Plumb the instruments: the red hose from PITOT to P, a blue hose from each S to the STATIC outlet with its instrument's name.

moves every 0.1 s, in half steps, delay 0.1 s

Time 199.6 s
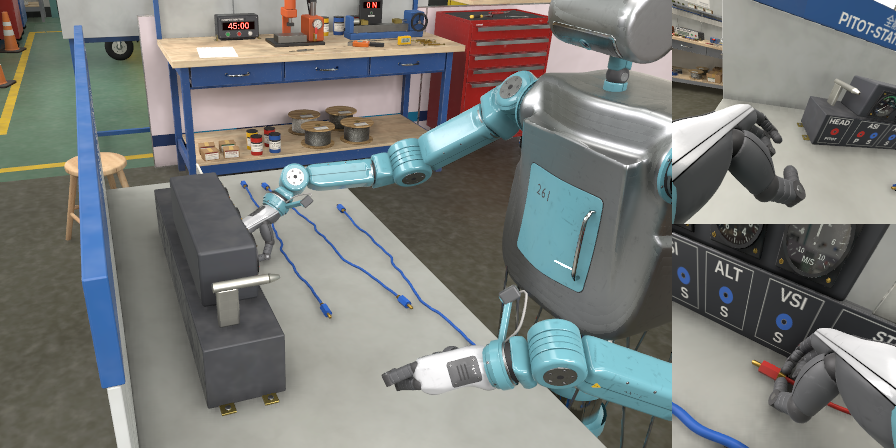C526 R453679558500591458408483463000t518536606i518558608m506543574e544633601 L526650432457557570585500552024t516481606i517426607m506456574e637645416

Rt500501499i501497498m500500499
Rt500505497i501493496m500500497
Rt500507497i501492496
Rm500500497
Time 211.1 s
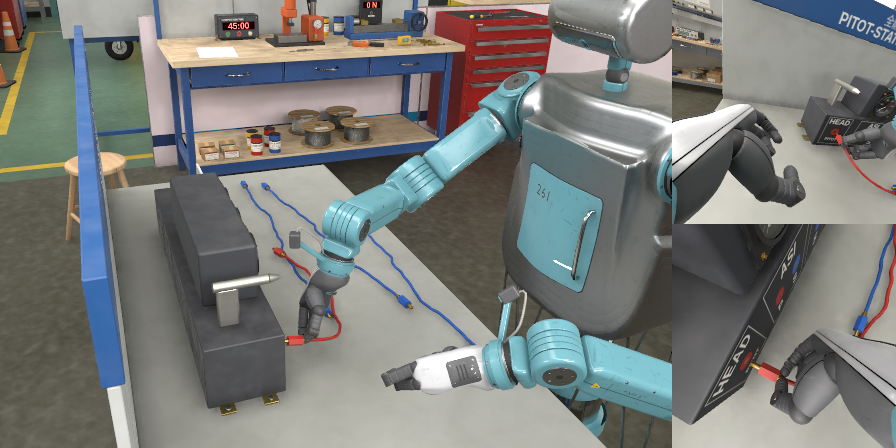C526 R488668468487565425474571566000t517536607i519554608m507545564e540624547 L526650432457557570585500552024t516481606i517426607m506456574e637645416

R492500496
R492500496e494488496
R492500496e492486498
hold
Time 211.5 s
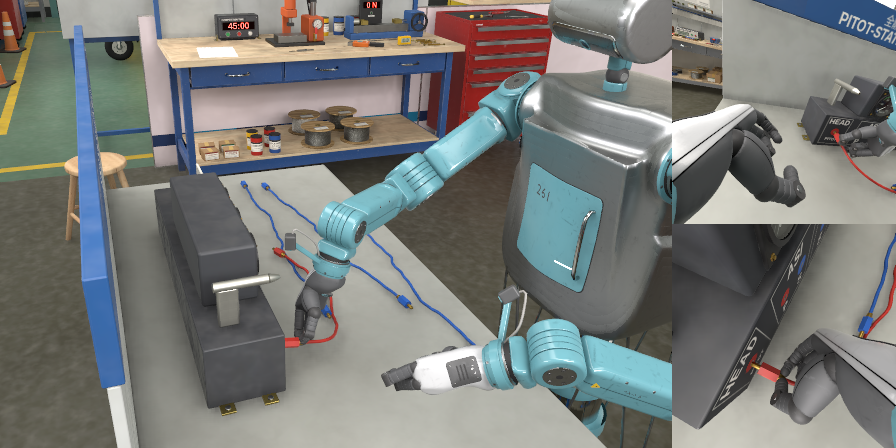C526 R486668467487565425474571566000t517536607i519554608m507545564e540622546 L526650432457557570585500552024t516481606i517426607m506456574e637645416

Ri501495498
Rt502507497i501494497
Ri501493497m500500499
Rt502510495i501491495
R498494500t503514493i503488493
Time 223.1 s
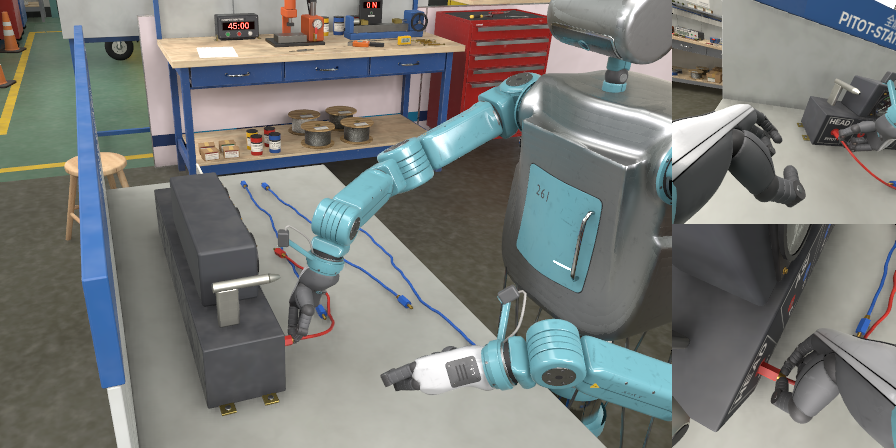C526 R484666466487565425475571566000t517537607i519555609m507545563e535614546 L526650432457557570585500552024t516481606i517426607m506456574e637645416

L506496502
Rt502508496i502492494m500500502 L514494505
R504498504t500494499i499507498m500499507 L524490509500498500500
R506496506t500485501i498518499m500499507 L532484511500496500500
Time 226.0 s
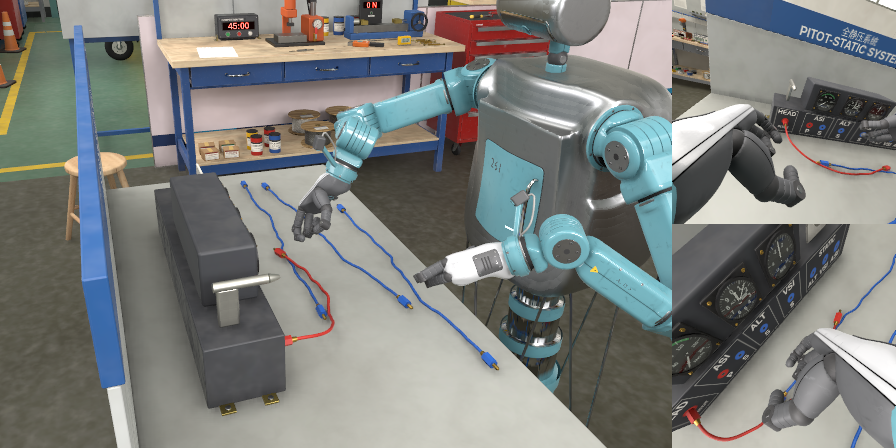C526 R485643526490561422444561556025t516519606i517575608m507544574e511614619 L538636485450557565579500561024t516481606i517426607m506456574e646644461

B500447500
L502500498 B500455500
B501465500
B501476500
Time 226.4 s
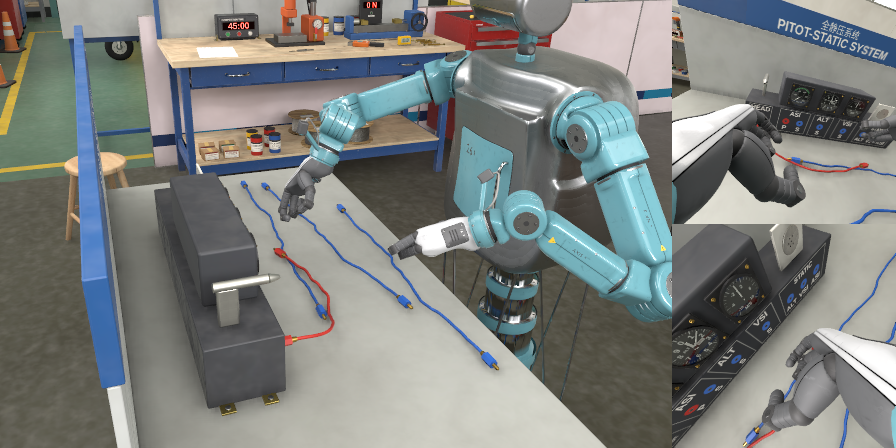C526 R477643546490561422444562555025t516519606i517575608m507544574e504614638 L530636505450557565579500561024t516481606i517426607m506456574e638644480

B500488500
hold
hold
hold
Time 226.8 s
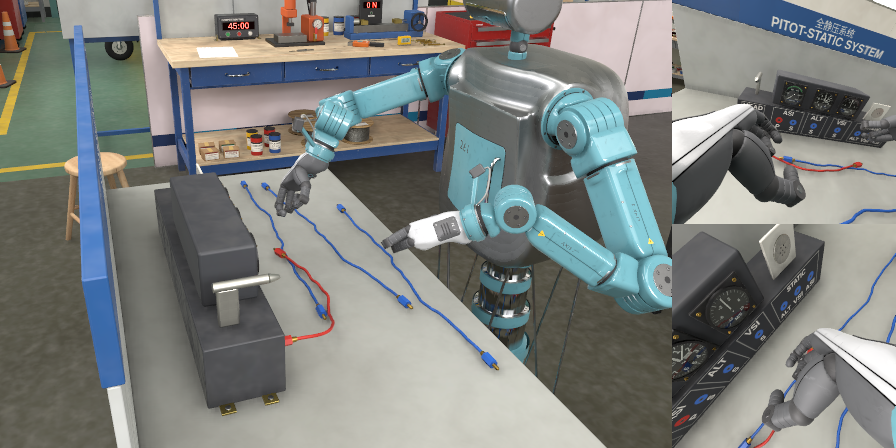C526 R476643548490561422444561556025t516519606i517575608m507544574e503614641 L529636507450557565579500561024t516481606i517426607m506456574e637644483

hold
hold
hold
R500500500 L498502502
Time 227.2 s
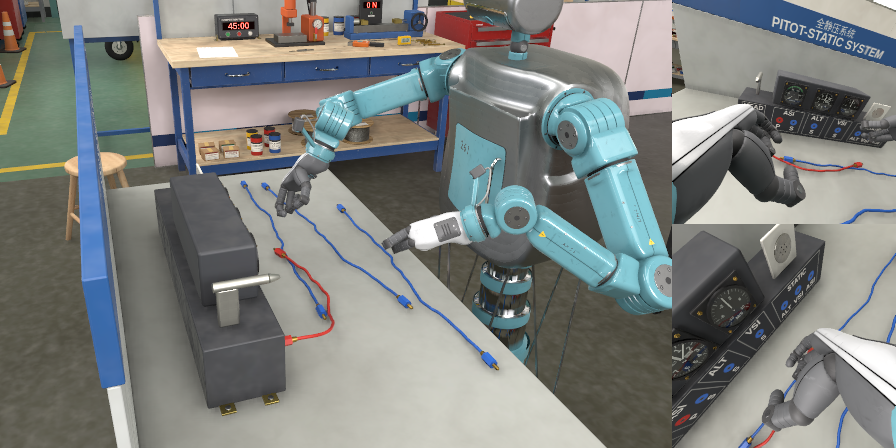C526 R476643548490561422444561556025t516519606i517575608m507544574e503614641 L529636507450557565579500561024t516481606i517426607m506456574e637644483

R498500504500498502500 L491504512498500498500
R496500508500494504500 L479510525494500496500
R495500514500490508500 L460520544490500494500
R493500520499486512500 L445530561488500491500
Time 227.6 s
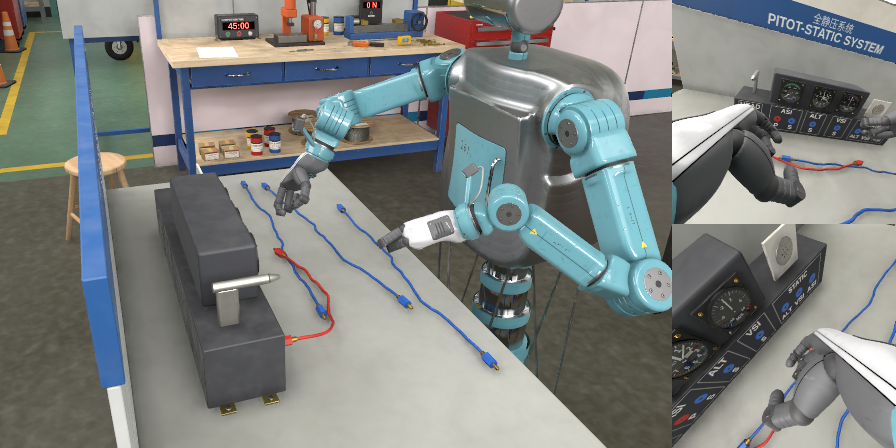C526 R475643550491561422440559553025t516519606i517575608m507544574e503614644 L525639512452561563579500561024t516481606i517426607m506456574e630647485

R487502529499482516500 L435534571485500489500
R486502535499480518500 L431534577485498487500
R484500539499476520500 L429534579483498487500
R484500543499472524500 L427534577483500489500
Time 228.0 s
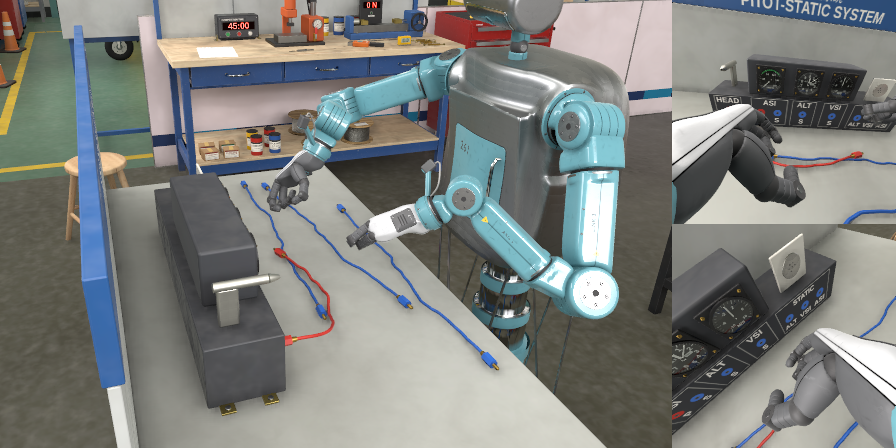C526 R473643557495560420425551543025t516519606i517575608m507544574e504614655 L510646528457572555579500561024t516481606i517426607m506456574e607654494

R482500545499470524500 L425534573483500489500
R482500543499472524500e517488569 L423534569483500489500
R482500543497472524500e519484567 L421534568485500489500e408482544
R482500545499470526500 L419534568485500489500e403462520
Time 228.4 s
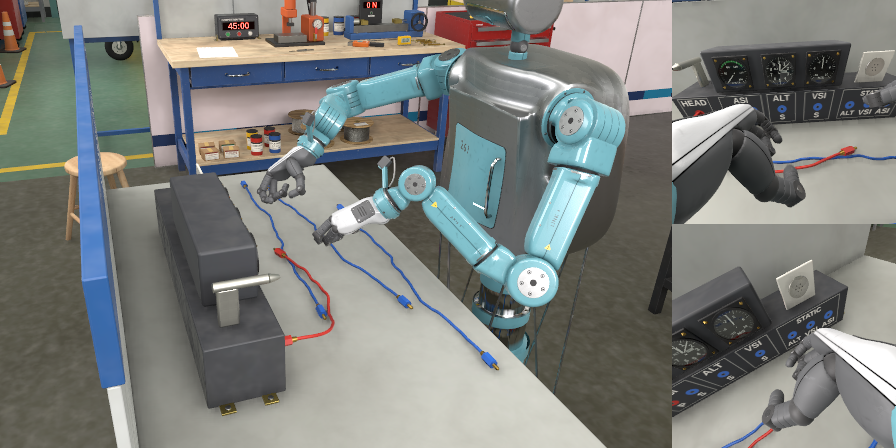C526 R469643566501559419410536525025t516519606i517575608m507544574e507612669 L494654543464581546579500561024t516481606i517426607m506456574e587653506

R482500545499470524500 L419534566485500489500e403454522
R482500543499472524500 L421534562485498489500e414458546
R484500539497474522500 L430538555485498489500
R486500535499478520500 L442542549488500491500e444466549
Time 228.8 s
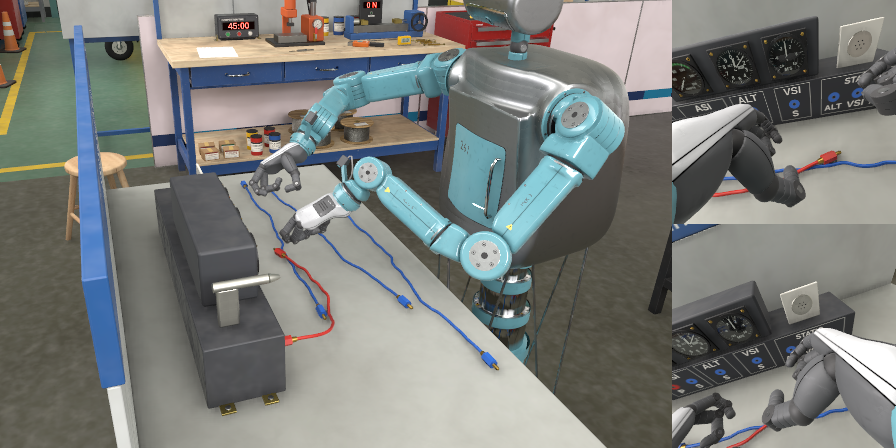C526 R466643575508559420402519504025t516519606i517575608m507544574e512609681 L478662556472589536579500562024t516481606i517426607m506456574e569644515

R487500529499482516500 L460548536492500492500e461470526
R489500523499484514500 L475548521496500494500e474476511
R493500516498488510500 L487538513498500496500e486486505
R497500512500494506500 L494526506e492492500
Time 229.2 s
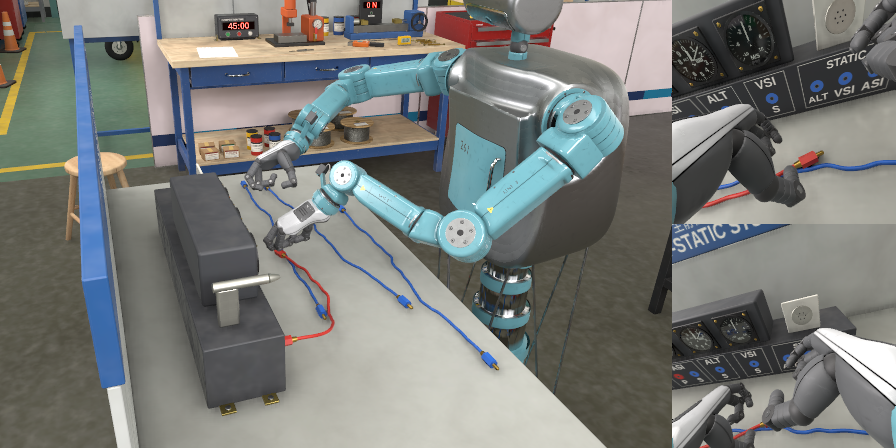C526 R464643580511559420401509493025t516519606i517575608m507544574e514607685 L472671561476592531579500561024t516481606i517426607m506456574e563639519

R498500506500498502500 L498514502500498500500e496496498
hold
L500500500500500500500
L500500500
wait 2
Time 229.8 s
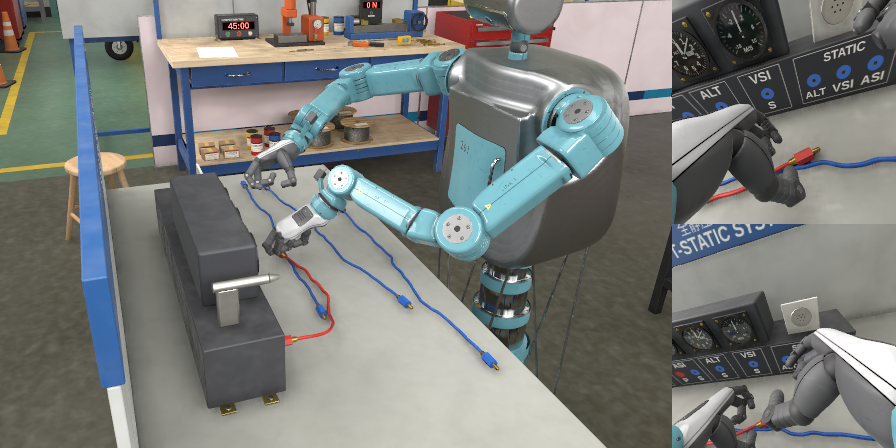C526 R463643581511559420401507492025t516519606i517575608m507544574e515606686 L471673562476592531579500562024t516481606i517426607m506456574e562638519

hold
R500500498 L500502498
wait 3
L500508502t501496500i501505500
L500518504500502500500e498496496
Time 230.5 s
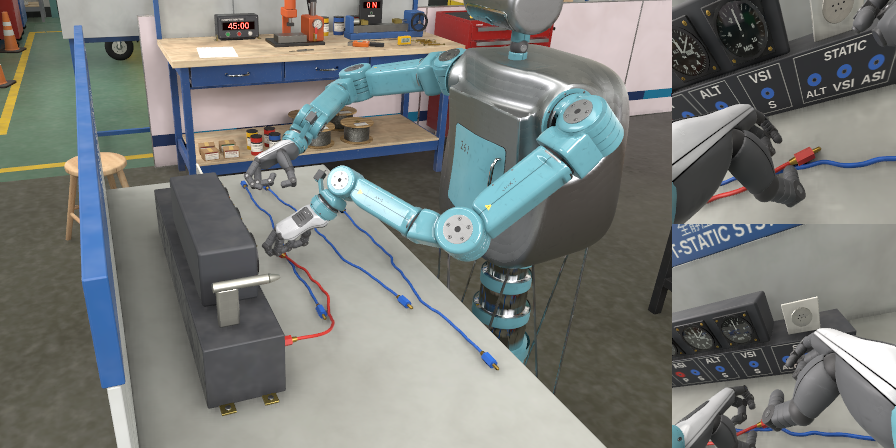C526 R463643581511559420401507492025t516519606i517575608m507544574e515606686 L471673562476592531579500562024t516481606i517426607m506456574e562638518

L498526504e494492490
L498528502500502500500i500505500e492488490
L498524502500502500500t500497500e494490492
L498514502i500504500e496492494
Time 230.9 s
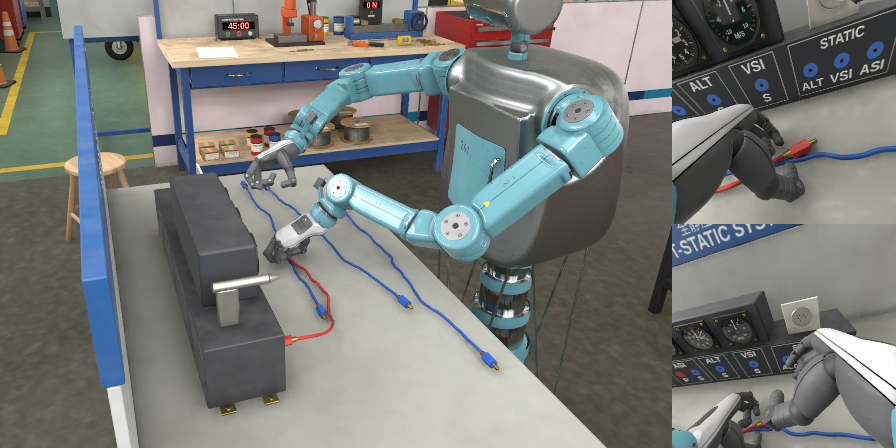C526 R463643581511559420401507492025t516519606i517575608m507544574e515606686 L471679562476592531580500560016t517476606i517433607m506456574e560636517

L500508500t500497500i500505500
Lt500497500
L500504500t500496500i500505500
Li500505500
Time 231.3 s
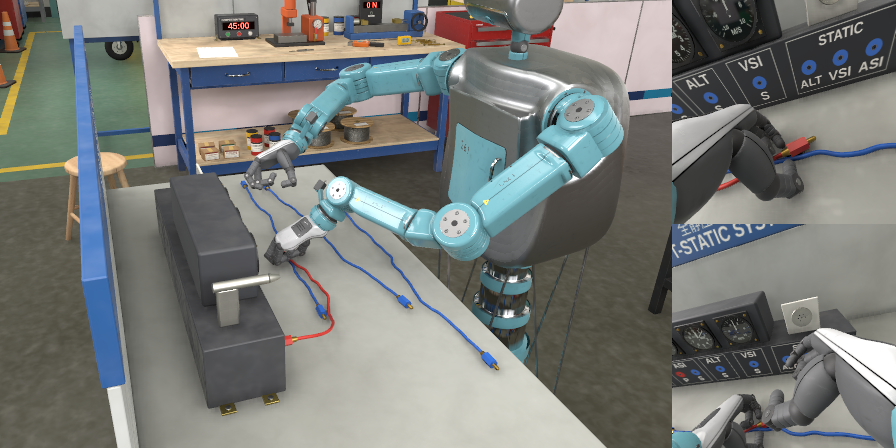C526 R463643581511559420401507492025t516519606i517575608m507544574e515606686 L471680563476592531580500560011t517473606i518438607m506456574e560636517

R500500500 Lt500496500
Li500505500
Lt500496500i500505500
L500502500t500496500
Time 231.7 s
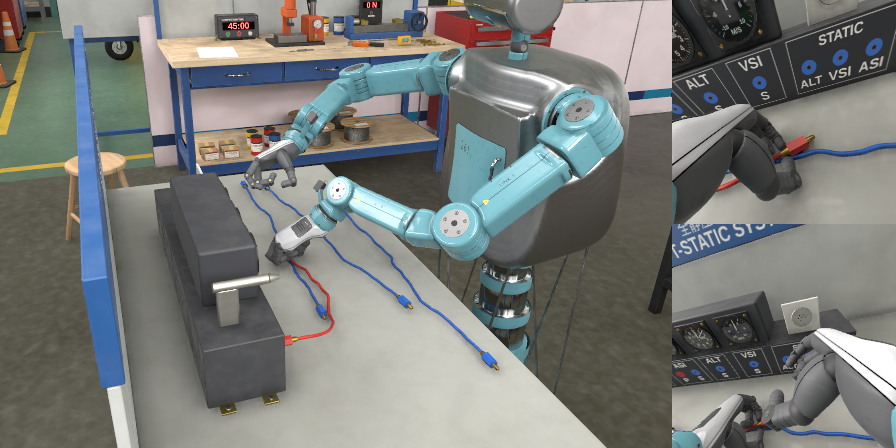C526 R464643581511559420401507492025t516519606i517575608m507544574e515606686 L471680563476592531580500560004t518469606i518443608m506456574e560636517

L500496500t500496500i501505500
L500486498502496498500t500496500i500499500
R502500498500498500500 L502468496504490496500
R504500494 L504456492508482492500t500498499i500503498e484478493
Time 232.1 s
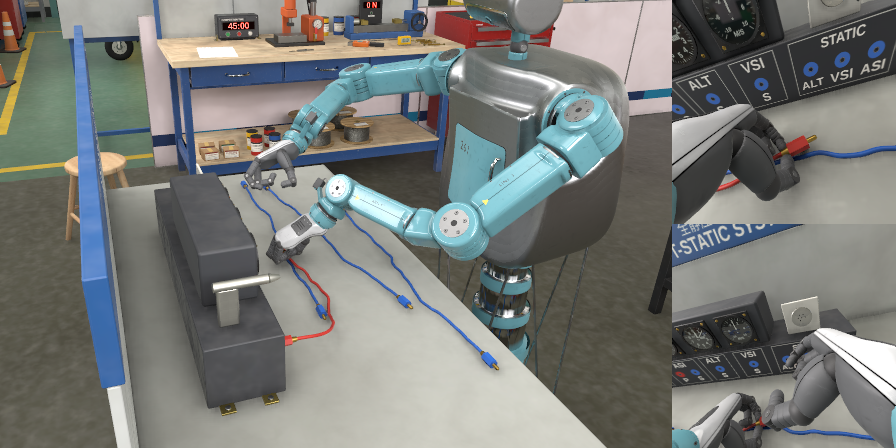C526 R464643581511559420401507491025t516519606i517575608m507544574e515606686 L471677562477592532578498563001t518466606i519444608m506456574e559635516

R506502490 L509454478512476489500t500496498i501507497m500500497e483472481
R507504486500500502500 L512460457513472487500t501494497i502509496e493482474
R511506479500498502500 L519470441513470487500m500500497e505496468
R515506475 L525480433515468487500t501493497i501508497m500500497e512502463
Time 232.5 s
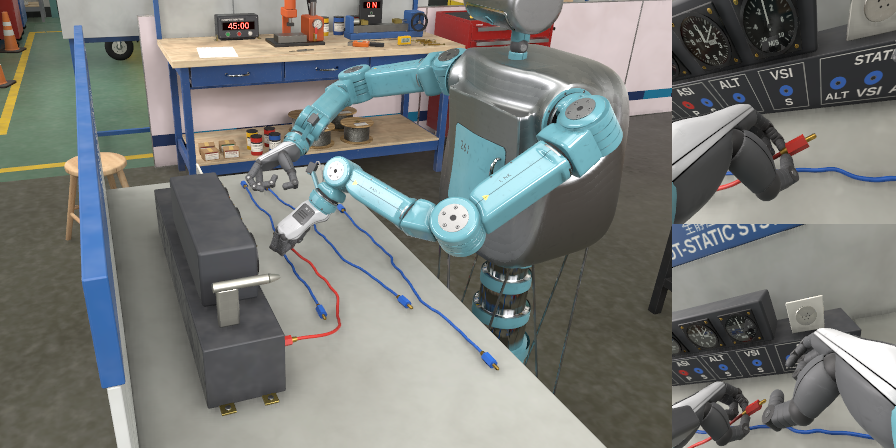C526 R465644578512560421401507490025t516519606i517575608m507544574e514607684 L474668554478591536563486576000t518465606i520446607m506456571e558632511

R515504471498498502500 L527484427515468487500m500500497
R517506469498498502500 L527484425516468489500i501508496m500500497
R519508469498496502500 L527482425516468491500t501492497m500500497
R517506469 L527482425518468491500t501492496m500500497
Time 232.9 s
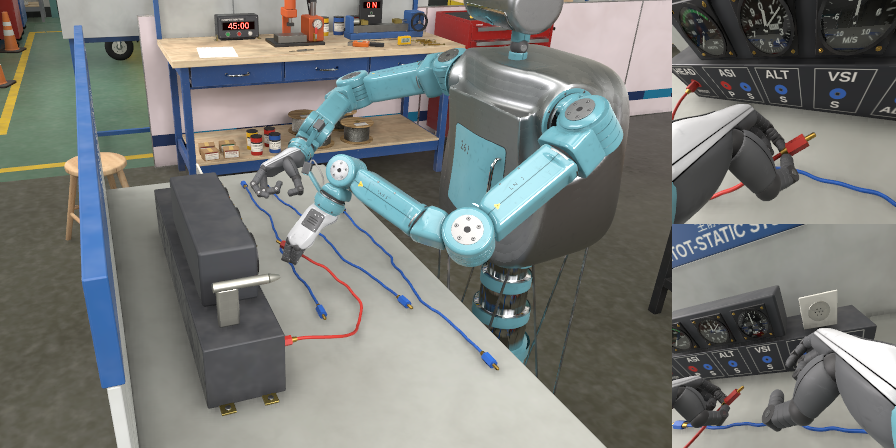C526 R469645571513559420401505488025t516519606i517575608m507544574e513611681 L480664539475588541542472586000t518465606i520447608m506456568e563633503

R519506467498498502500 L527484427518468491500
R519508467498496502500 L525486429518470493500m500500497e524502463
R519508469 L519492433518470495500e523502467
R517508469500498502500 L513500437518468495500e521504475
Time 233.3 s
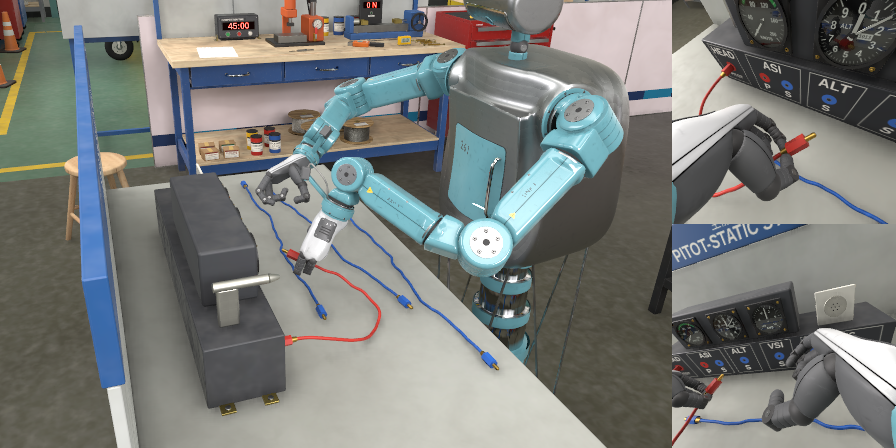C526 R472647565514558420401504486025t516519606i517575608m507544574e512614677 L484661525470584546523460589000t518464606i520447608m506456565e567634497

R517506469498498504500 L507508442520468495500m500499498
R517506467498496504500 L502512446520468497500
R519508467 L498516448518468499500
R519506469500498502500 L498516450518468501500
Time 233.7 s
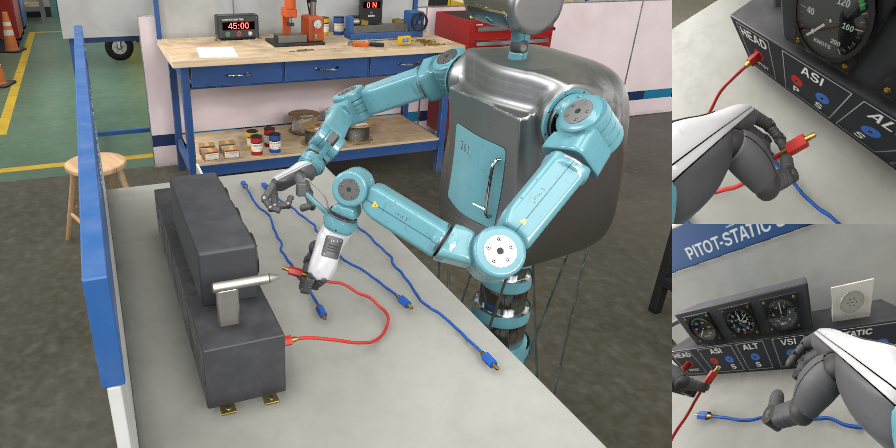C526 R476648558514558420401502484025t516519606i517575608m507544574e511619671 L485663512459577549498445584000t518464606i520447608m506455562e571636493

R517506471498498502500 L498518450518468503500
R515506475 L498516450518470503500
R511506479498498500500e495504484 L498516452516470503500
R509502482e495500486 L494514456516472503500
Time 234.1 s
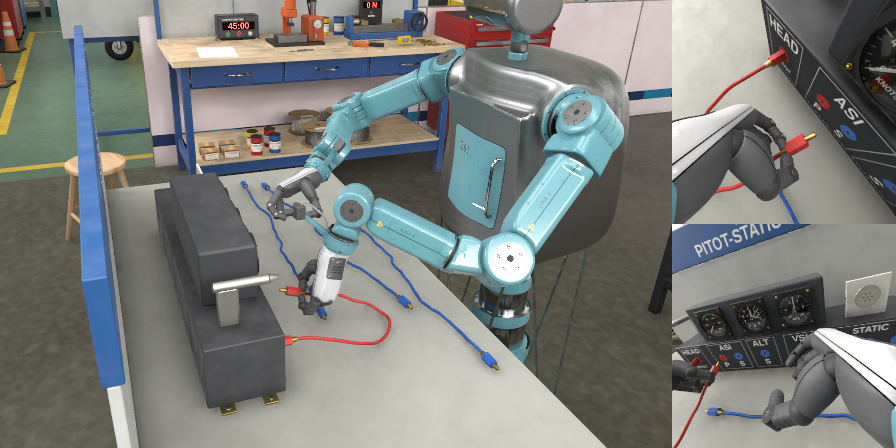C526 R480650552515557419402500483025t516519606i517575608m507544574e511622667 L484667501446569548481434573000t518464606i520447608m506455562e575638492

R507502488500498502500 L486510465512480503500
R504502492 L481506473506488502500
R502502496 L481502485502494502500
L484500493
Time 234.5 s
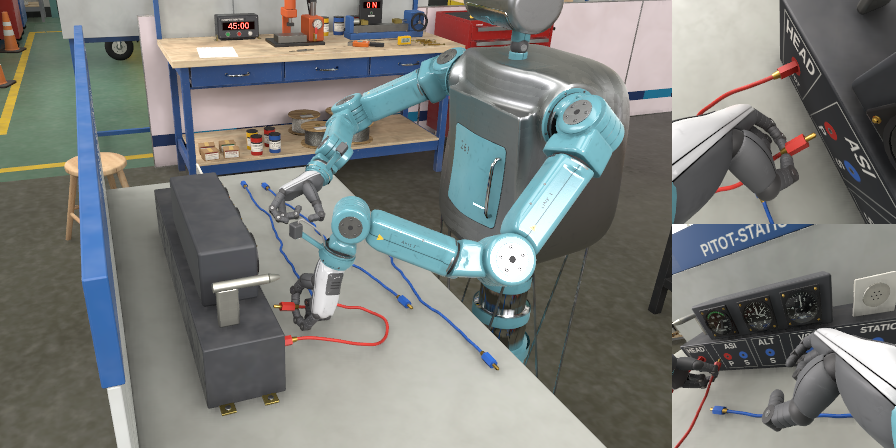C526 R481650550515557420402500482025t516519606i517575608m507544574e511622665 L481668495440565547475430566000t518464606i520447608m506455562e574637492

L492500496
hold
hold
L496504502
L492508504502498498500
